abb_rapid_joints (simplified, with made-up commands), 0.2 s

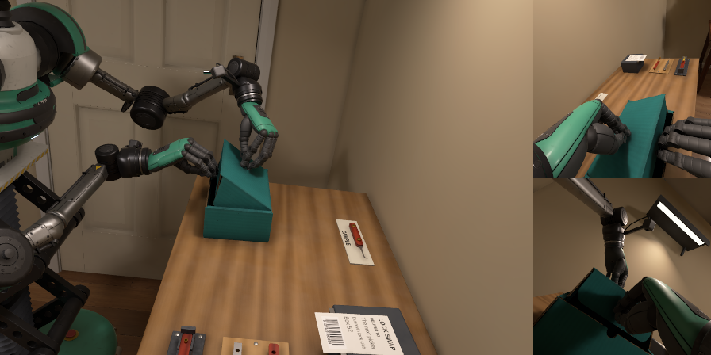R joints 38 30 -72 122 -56 -75 80, 497 -1 107, 87 3 -49, 49 3 87, 0, tips 14 41 124, 21 50 125, 4 49 125, -13 51 122, -28 53 109. L joints 60 16 -30 85 61 -86 5, 569 13 131, -22 -28 -94, -76 65 -2, 0, tips 12 -47 122, 22 -48 125, 4 -52 126, -13 -51 122, -28 -53 110. Torso joints 230. Base. Camera 566 -893 532, 5 90 -43, 99 0 12
T_ROB_R: MoveAbsJ [38.3,29.6,-71.6,122.4,-56.5,-74.8,80.0], v10, fine, tool0;
T_ROB_R: g_MoveTo 0.0;
T_ROB_R: Set_thumb [14.0,41.0,123.8];
T_ROB_R: Set_index [21.1,49.9,125.3];
T_ROB_R: Set_middle [4.3,49.4,125.1];
T_ROB_R: Set_ring [-12.7,50.9,121.8];
T_ROB_R: Set_little [-28.0,53.2,109.3];
T_ROB_L: MoveAbsJ [60.5,15.6,-29.8,85.4,61.0,-86.2,5.4], v10, fine, tool0;
T_ROB_L: g_MoveTo 0.0;
T_ROB_L: Set_thumb [12.0,-47.0,122.2];
T_ROB_L: Set_index [21.8,-47.8,124.7];
T_ROB_L: Set_middle [4.4,-52.4,126.3];
T_ROB_L: Set_ring [-12.6,-50.9,121.8];
T_ROB_L: Set_little [-27.7,-53.2,109.6];
Set_torso [229.7];
Set_base [0.0,0.0,0.0];

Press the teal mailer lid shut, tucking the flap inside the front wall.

T_ROB_R: MoveAbsJ [37.3,29.8,-72.7,120.6,-60.4,-74.4,83.0], v80, fine, tool0;
T_ROB_R: g_MoveTo 0.3;
T_ROB_R: Set_thumb [14.7,44.8,122.6];
T_ROB_R: Set_index [20.7,48.7,124.4];
T_ROB_R: Set_middle [4.4,49.2,124.8];
T_ROB_R: Set_ring [-12.7,51.6,121.7];
T_ROB_R: Set_little [-27.9,53.3,109.2];
T_ROB_L: MoveAbsJ [57.9,17.1,-30.5,90.6,59.4,-85.4,6.0], v150, fine, tool0;
T_ROB_L: Set_thumb [16.0,-51.0,121.3];
T_ROB_L: Set_index [20.3,-44.2,123.2];
T_ROB_L: Set_middle [4.4,-47.2,124.1];
T_ROB_L: Set_ring [-12.6,-51.4,121.7];
Set_base [0.1,0.0,0.0];
